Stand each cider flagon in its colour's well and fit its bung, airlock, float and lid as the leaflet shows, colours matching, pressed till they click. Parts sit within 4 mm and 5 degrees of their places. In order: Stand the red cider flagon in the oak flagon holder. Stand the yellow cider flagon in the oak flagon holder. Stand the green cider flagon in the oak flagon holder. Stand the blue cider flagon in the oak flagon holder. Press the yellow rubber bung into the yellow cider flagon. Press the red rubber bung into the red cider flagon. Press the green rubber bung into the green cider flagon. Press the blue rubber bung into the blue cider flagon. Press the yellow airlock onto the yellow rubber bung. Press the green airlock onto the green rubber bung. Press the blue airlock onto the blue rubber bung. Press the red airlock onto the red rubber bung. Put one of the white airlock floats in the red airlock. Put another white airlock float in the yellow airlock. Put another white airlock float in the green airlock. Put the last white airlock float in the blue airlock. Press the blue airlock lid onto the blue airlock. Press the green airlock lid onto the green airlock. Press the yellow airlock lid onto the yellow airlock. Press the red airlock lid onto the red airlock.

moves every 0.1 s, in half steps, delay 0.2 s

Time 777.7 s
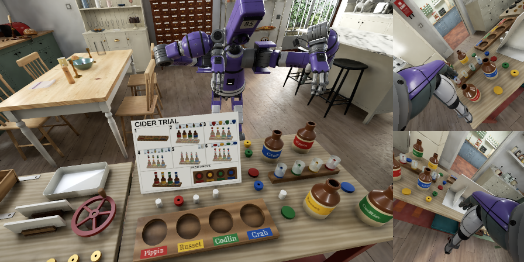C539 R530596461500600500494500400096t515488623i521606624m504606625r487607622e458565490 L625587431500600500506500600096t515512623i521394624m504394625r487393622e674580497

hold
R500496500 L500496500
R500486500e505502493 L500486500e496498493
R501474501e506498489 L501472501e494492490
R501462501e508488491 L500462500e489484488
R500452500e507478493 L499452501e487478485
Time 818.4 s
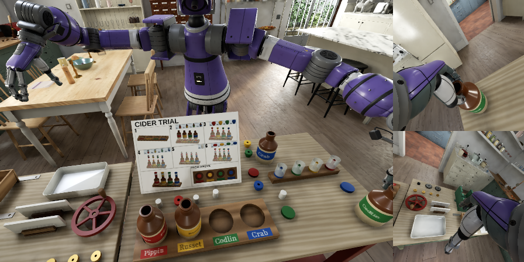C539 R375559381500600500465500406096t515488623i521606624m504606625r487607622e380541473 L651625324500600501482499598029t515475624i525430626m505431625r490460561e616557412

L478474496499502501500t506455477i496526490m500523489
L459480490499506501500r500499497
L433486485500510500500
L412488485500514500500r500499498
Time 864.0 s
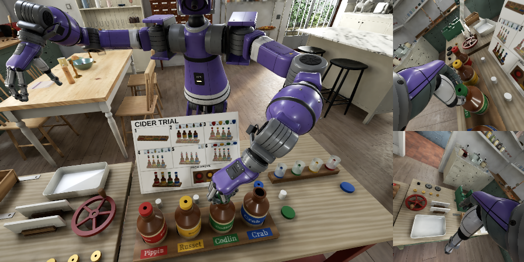C539 R375559381500600500465500406096t515488623i521606624m504606625r487607622e380540473 L521615318500600500594500534032t515476624i524430625m506429625r490457556e586553382

L500498500t500504500i500496500m500496500
L500488500m500497500r500501501
L499478501t500496500i499504500m500503500r500503511
L499478501t500489500i499511500m500510500
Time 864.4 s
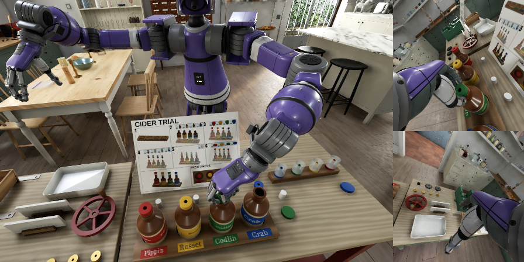C539 R375559381500600500465500406096t515488623i521606624m504606625r487607622e380541473 L521614318500600500594500534039t515479624i524426626m506426625r490457556e586553382

L499484499t500489500i500512500m500512500
L499492499t500495500i500506500m500505500r500500502
Lm500501500
Lt500496499i500503499m500502499r500500499
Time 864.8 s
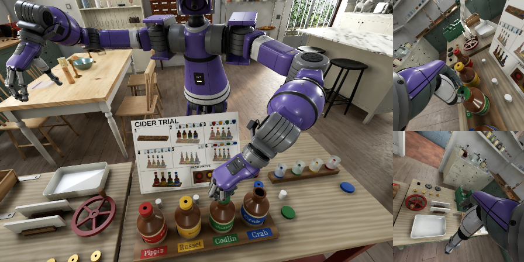C539 R375559381500600500465500406096t515488623i521606624m504606625r487607622e380540473 L521610317500600500594500534017t515469625i524437626m506436625r490460566e587551382

Lt500498500i500501500m500502500r500500499
Lt500496499i500503499m500502499
L500502500t501492498i499505499m500504499r500499498
L500510500t500501500i500499500m500501500r500500501
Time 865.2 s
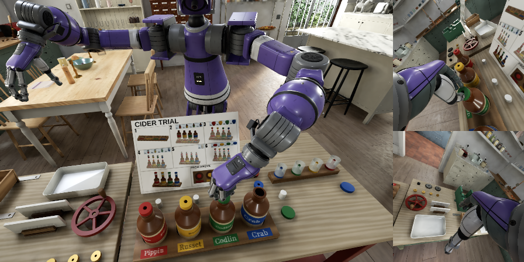C539 R375559381500600500465500406096t515488623i521606624m504606625r487607622e380540473 L521610318500600500594500534013t515467624i524439625m506438625r490460565e587551382

L500516500i500498501m500500501r500500501
L500518500
L503518500e499500499
L503524500t499503501i501497500
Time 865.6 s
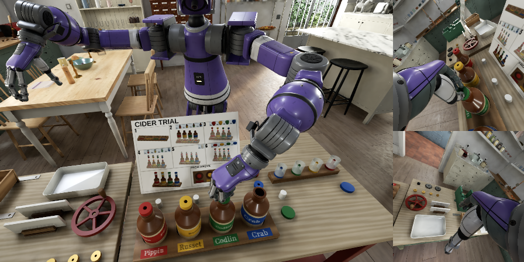C539 R375559381500600500465500406096t515488623i521606624m504606625r487607622e380540473 L520612318499600500594501534010t515465624i523441625m506439625r490460566e586552382

L503528500t499504502i501497501m500499501
L503530500t499504501i501496501m500498501
L504528502i500497501
Lt499505502
